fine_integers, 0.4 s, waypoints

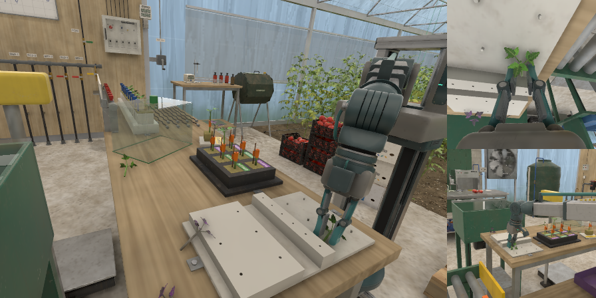R 746 339 893, 22 6 -97, -26 97 0, 16. Camera 1099 543 1174, -46 -81 -35, -88 47 7
74588,33879,89263,-3785,28890,453,1599

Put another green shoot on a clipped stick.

74591,33878,89131,-3658,28905,438,703
